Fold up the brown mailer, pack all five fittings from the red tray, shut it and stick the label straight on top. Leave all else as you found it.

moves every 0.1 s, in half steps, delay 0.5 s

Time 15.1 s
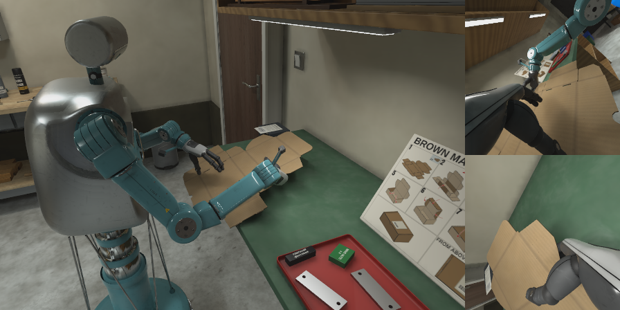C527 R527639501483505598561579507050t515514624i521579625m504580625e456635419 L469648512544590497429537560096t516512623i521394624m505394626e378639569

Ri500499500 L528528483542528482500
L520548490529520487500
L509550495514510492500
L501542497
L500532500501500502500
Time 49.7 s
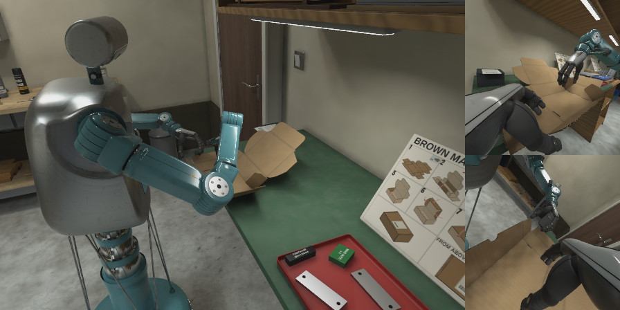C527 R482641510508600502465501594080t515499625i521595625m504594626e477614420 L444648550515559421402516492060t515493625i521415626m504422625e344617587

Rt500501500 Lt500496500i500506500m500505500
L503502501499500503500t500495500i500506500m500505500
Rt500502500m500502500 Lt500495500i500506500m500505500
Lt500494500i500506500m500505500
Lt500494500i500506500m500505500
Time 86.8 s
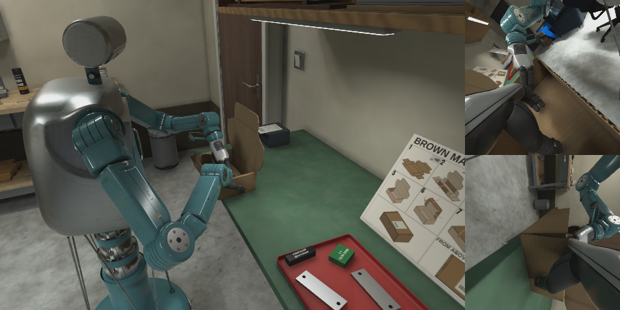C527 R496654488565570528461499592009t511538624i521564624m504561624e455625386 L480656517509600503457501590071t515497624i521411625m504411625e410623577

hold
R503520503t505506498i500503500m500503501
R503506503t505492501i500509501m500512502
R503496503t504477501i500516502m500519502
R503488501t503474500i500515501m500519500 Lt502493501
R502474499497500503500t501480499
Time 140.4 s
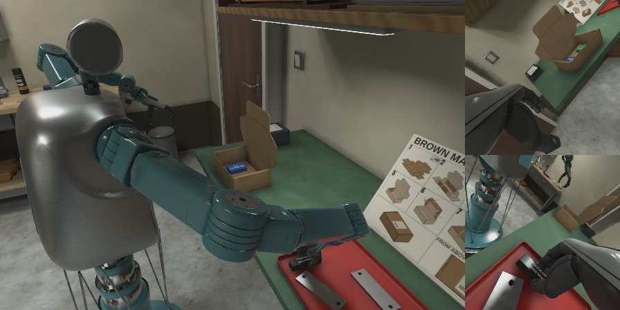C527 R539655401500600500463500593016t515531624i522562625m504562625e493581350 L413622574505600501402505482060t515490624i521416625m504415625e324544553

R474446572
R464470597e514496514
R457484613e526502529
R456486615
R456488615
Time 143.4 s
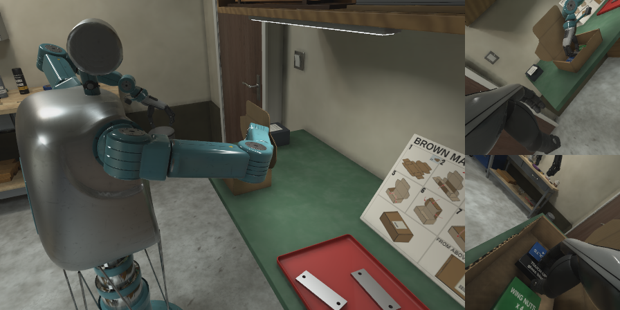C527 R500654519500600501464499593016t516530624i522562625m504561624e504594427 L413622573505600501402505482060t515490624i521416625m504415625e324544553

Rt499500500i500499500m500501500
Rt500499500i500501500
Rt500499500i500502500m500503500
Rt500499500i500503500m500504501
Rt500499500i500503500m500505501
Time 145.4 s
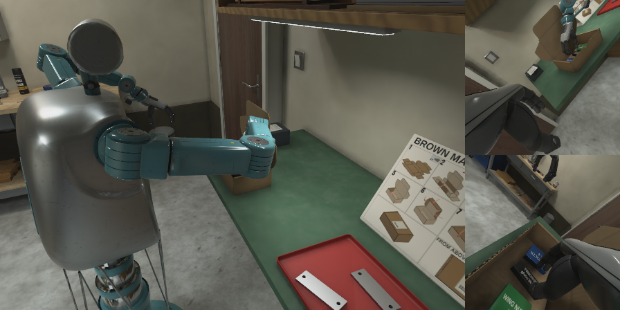C527 R500641517500600500464500593033t515524624i521570625m504575627e507588425 L413622574505600501402505482060t515490624i521416625m504415625e324544553

R533500378500518500500
R526502405498514501500
R512502453
R503502490498502501500
hold
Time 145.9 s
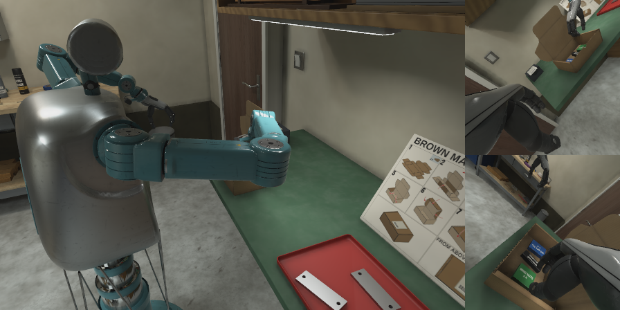C527 R507634492500600501477500597030t515524624i521570625m504570625e512582397 L413622573505600501402505482060t515490624i521416625m504415625e324544553

R500500500
hold
Rt500496501i499505502m500496498
Rt500485502i498517502m501484487
Rt500473500i495526500m501474467
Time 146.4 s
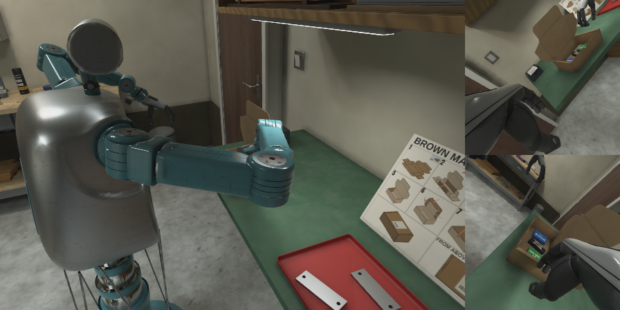C527 R510634479500600500483500599030t515524624i521570625m504570625e511581385 L413622574505600501402505482060t515490624i521416625m504415625e324544553

Rt500470498i495528497m501481462
Rt500478497i496519496m501492470
Rm501498484
Rm501498493
Rm500500495
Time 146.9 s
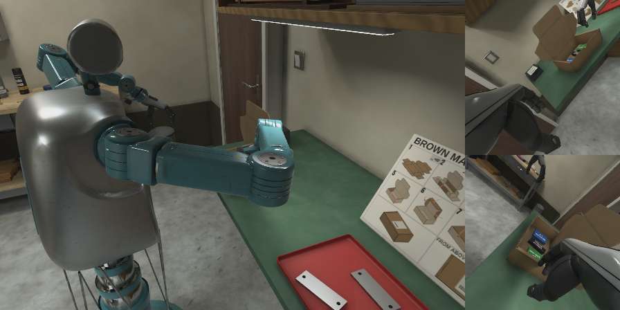C527 R510634479500600500483500599040t515515626i520581628m505558616e511581385 L413622574505600501402505482060t515490624i521416625m504415625e324544553

R502500495500502500500t501502501i500497501m500501496
R515504473500510500500t501508501i500492500
R533508447500522500500t500511501i500489500
R550510419500532500500t500513500i500490496
R561510402500538500500t500509500i500490489e468484410
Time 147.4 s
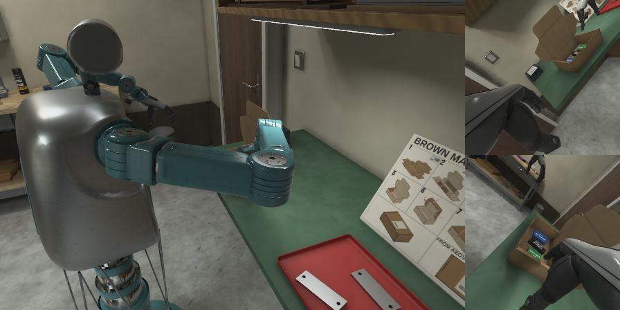C527 R510634479500600500483500599069t515489623i515602625m506542578e511581385 L413622574505600501402505482060t515490624i521416625m504415625e324544553

R567512393500542500500i501488483
R568512391500544500500t500501497i500494490
R568514391500544500500t500505493i500497493
R568514391500542500500t500511484
R567514389498542501500t501511491i500499499
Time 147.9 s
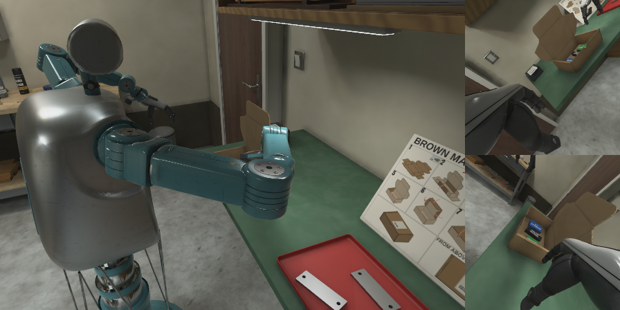C527 R518635467500600500500500600049t515502627i515588623m506544574e508581375 L413622574505600501402505482060t515490624i521416625m504415625e324544553

R569512388498544501500t500504502i501495498m500500498
R570512390499544498500t499497501i500500499m500499500
R570512390499544498500t499500495i500500499m500500501
R568514391500544500500t499505494i500498500m500500499
R568512391500544500500t500499497i500501501m500501500
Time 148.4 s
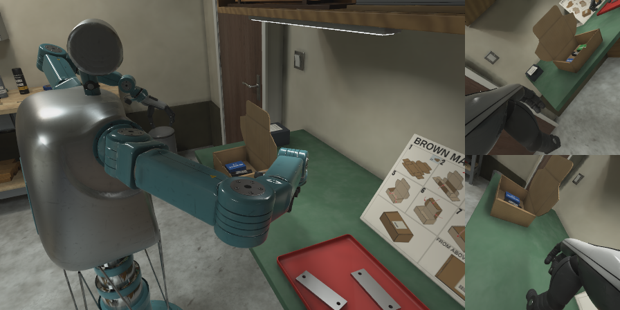C527 R536639438500600500538500592033t516513614i516578608m506544574e497577354 L413622574505600501402505482060t515490624i521416625m504415625e324544553

R568512391499544498500t500499500i500501500
R567512389497542499500t501499496i500503500m500500501
R564512397498540501500
R557510408500536500500t500501497
R545510427499530498500
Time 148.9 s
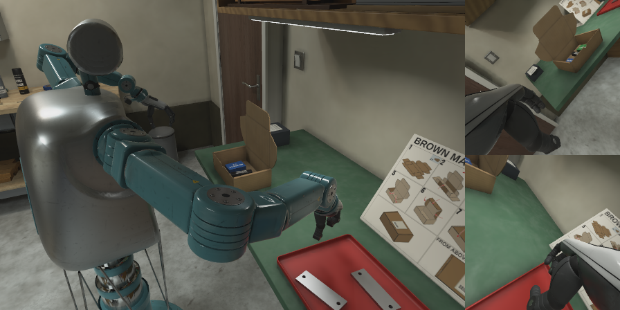C527 R555642407499600500574500567028t515516611i516575607m506544573e487574343 L413622574505600501402505482060t515490624i521416625m504415625e324544553

R533506447499522498500
R519504471499512498500
hold
hold
hold
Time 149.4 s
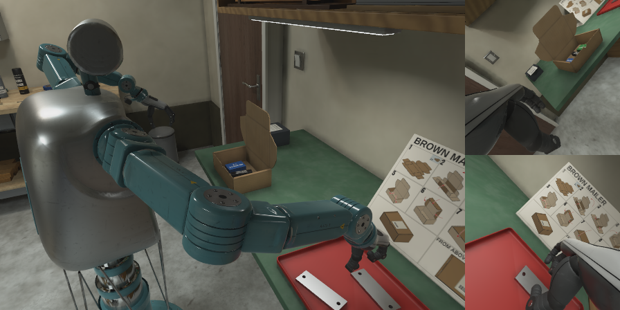C527 R571645382499600500592500539030t516516607i516578607m506544574e487574343 L413622574505600501402505482060t515490624i521416625m504415625e324544553

hold
R500520500
R500540500
R500554500
R500556500
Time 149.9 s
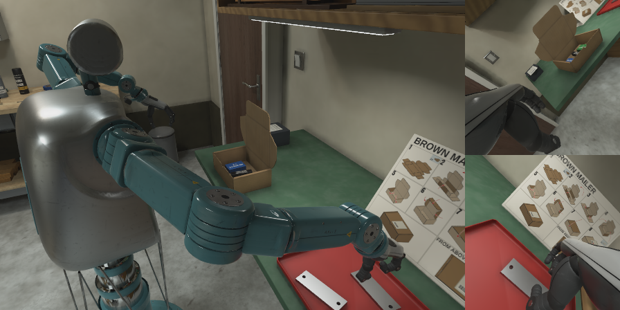C527 R573646378500600500594500534030t516516607i516578607m506544574e488575343 L413622574505600501402505482060t515490624i521416625m504415625e324544553

R502548499
R500536500
R499520498
hold
R500502500
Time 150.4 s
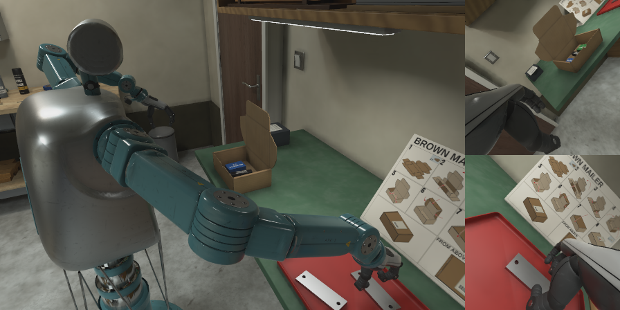C527 R573654378500600500594500534030t516516607i516578607m506544574e489576345 L413622574505600501402505482060t515490624i521416625m504415625e324544553

hold
hold
Rt500505499i500495500
hold
Ri501495500
Rt500499500i500495500
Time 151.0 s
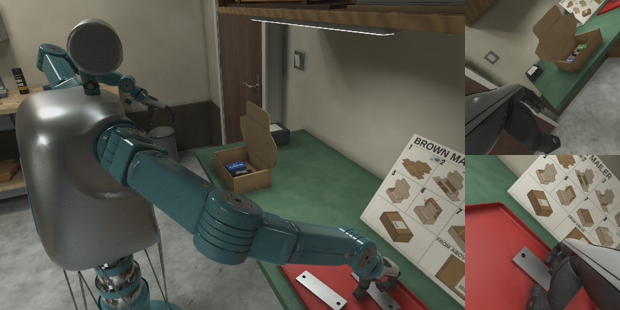C527 R573660378500600500594500534030t516516607i516578607m506544574e491579347 L413622574505600501402505482060t515490624i521416625m504415625e324544553

hold
Rt500502500m500500499
Rt501508498i501495498m500500497
Rt501512498i501492497
Rm500500497
Rt501512497i502490496m500500497
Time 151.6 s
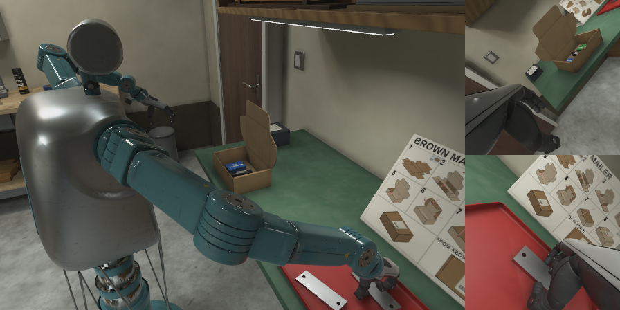C527 R573660378500600500594500534024t516519606i517572607m506544574e491579347 L413622574505600501402505482060t515490624i521416625m504415625e324544553

Rm500500497
Rm500500497
Rm500500497
R500498500
R500478500m500500497
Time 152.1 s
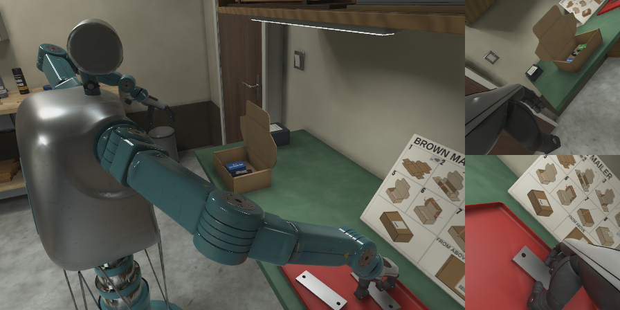C527 R573660378500600500594500534022t516521606i517571607m506544571e491579347 L413622574505600501402505482060t515490624i521416625m504415625e324544553

R499454503
R488434519500500500500
R474428540m500501498
R455446568
R440474591
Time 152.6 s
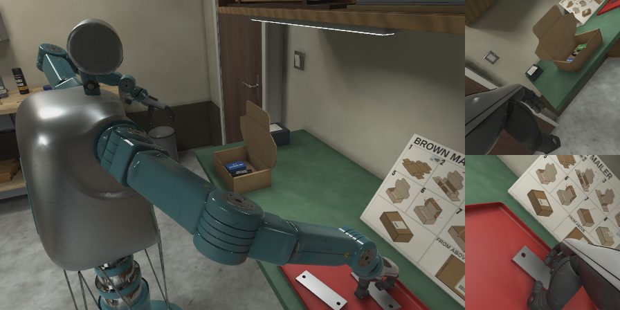C527 R573660378500600500594500534021t516521607i517571607m506544566e491579347 L413622574505600501402505482060t515490624i521416625m504415625e324544553

R433490605
R432492607501498502500
R429490606
R431490605
R431492605
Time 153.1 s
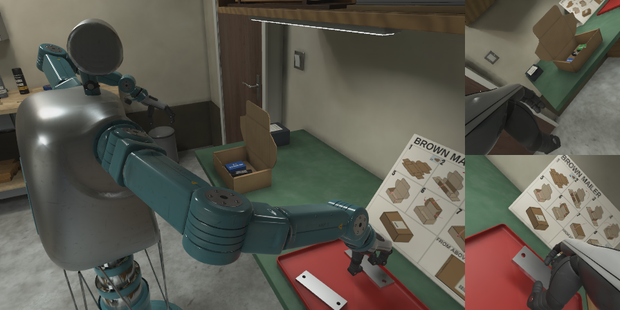C527 R568646386500600500594500534022t516521607i517571607m506545563e487574342 L413622574505600501402505482060t515490624i521416625m504415625e324544553

R432492607
R432492607500498500500e543526552
R433492605e548524563
R433490605
R431492605
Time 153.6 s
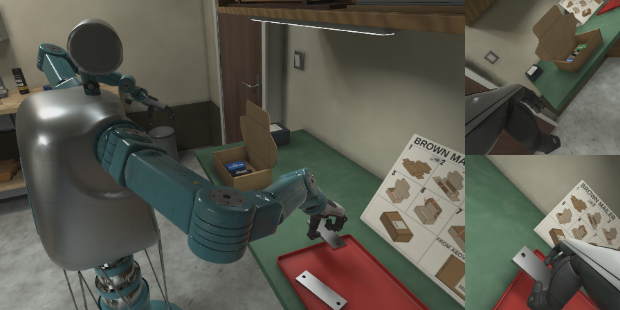C527 R548643416500600500594500535022t516521607i517571607m506545563e491577347 L413622574505600501402505482060t515490624i521416625m504415625e324544553

R431492605
R431492605501498502500e540530611
R436490608e534524618
R441492610e525524627
R447496614e514522632
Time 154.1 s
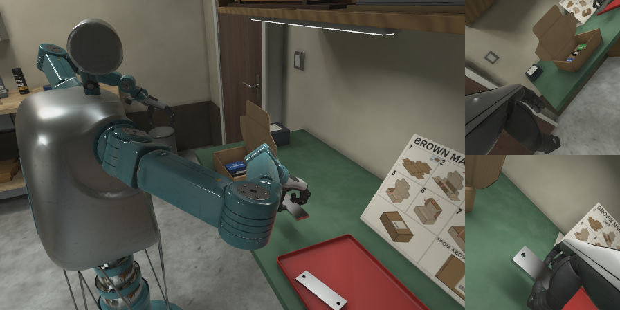C527 R532641440500600500594500535022t516521607i517571607m506545563e500582359 L413622574505600501402505482060t515490624i521416625m504415625e324544553

R452498617e504518633
R457498619e492512631
R460500620e480510627
R463498621e470504623
R466502618e462502615
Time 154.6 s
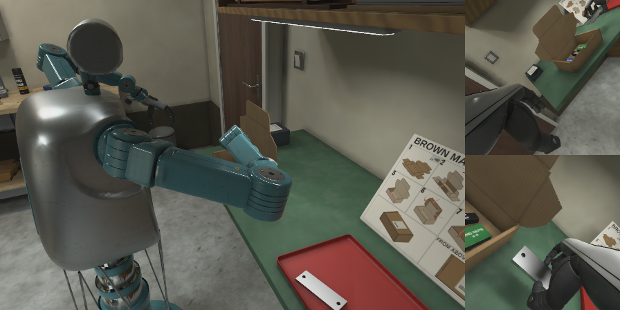C527 R515639468500600500593500536022t516521607i517571607m506545563e510590388 L413622574505600501402505482060t515490624i521416625m504415625e324544553

R469520606e457508600
R475542586e457516578
R485562551
R496570517
R502560499
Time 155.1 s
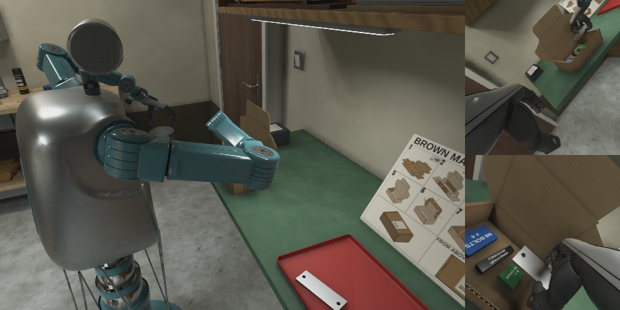C527 R504639499499600499593501536022t516521607i517571607m506545563e507593422 L413622574505600501402505482060t515490624i521416625m504415625e324543553

R501540497
R500520500
hold
hold
hold
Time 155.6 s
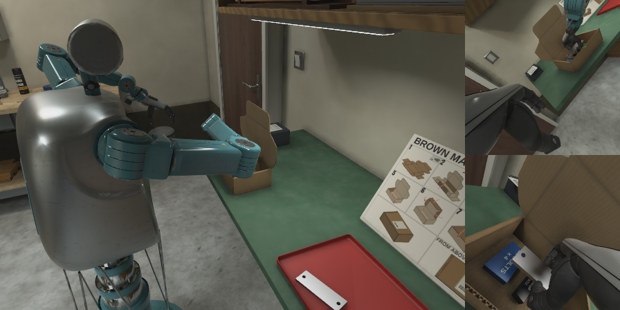C527 R498652517499600499593501536022t516521607i517571607m506545563e497600438 L413622574505600501402505482060t515490624i521416625m504415625e324544553

hold
R500502500t501509498i501492498
Rt500503499i500497499
Rt500499500i500501500
Rt500498500
Rt500497500i500502500
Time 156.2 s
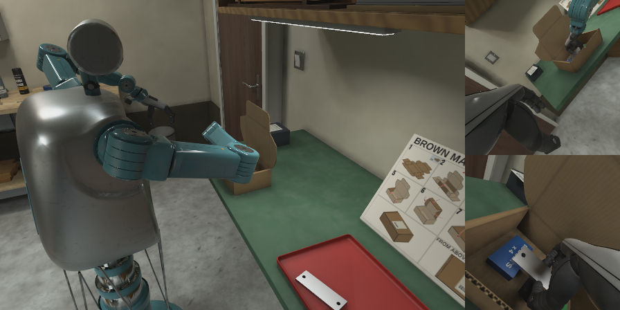C527 R498656517500600500593500536022t516521607i517571607m506545563e496601438 L413622574505600501402505482060t515490624i521416625m504415625e324544553

Rt498497500i500503500
Rt499495501i499506500m500499502
Rt499495501i499506500m500499505
Rm500498507
R499504498t500496501m500499507
R499504498i499500501m500500506
hold
R499500498t501498500i500499500
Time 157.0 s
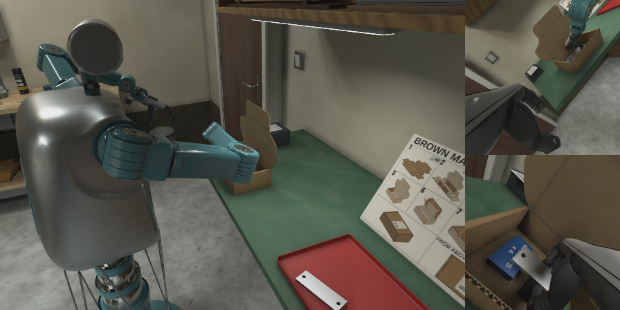C527 R499655517500600500593500536029t515516607i517578607m506544565e496601438 L413622574505600501402505482060t515490624i521416625m504415625e324544553

R497472499m500500501
R499440496499500498500
R507418478t500501499e526458484
R514418452500498500500t500502499e538458460
R525446418e546474425
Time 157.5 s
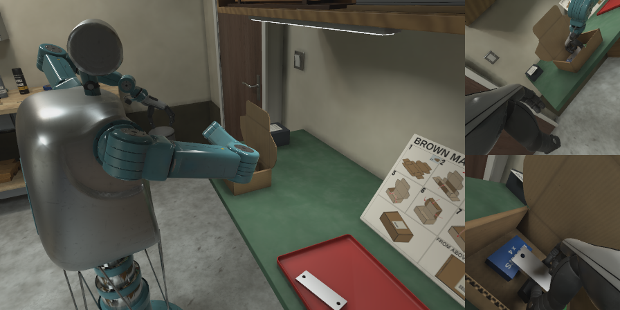C527 R499655517499600500593501536032t515514608i516579608m506543573e496601438 L413622574505600501402505482060t515490624i521416625m504415625e324544553

R534480391498496501500e546492395
R539498376498496501500e539498376
R539500372e529494367
R537502373498496501500e517490363
R535502384e507486371
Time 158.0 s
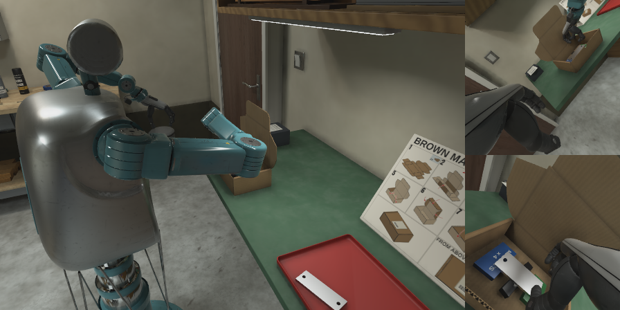C527 R500639511500600501593500537031t516515607i516578607m506543574e501594434 L413622574505600501402505482060t515490624i521416625m504415625e324544553

R523502425498498501500
R508502471
hold
hold
R500500500500500500500
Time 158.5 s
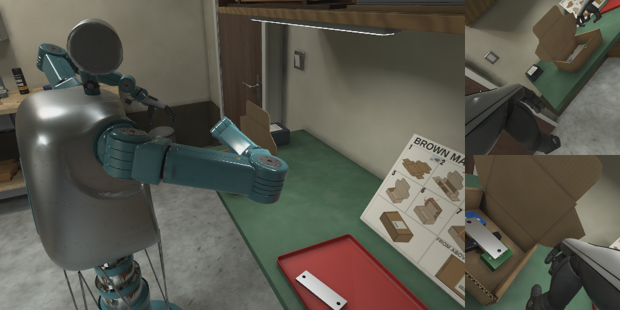C527 R511638476500600500592500540030t516515607i516578607m506543574e510591396 L413622573505600501402505482060t515490624i521416625m504415625e324544553

R505502485t499495508i499505509
R514504458500496500500t499491513i499507514
R522506429500494500500t499493511
R529506408500492500500i500504505
R532508394500492500500
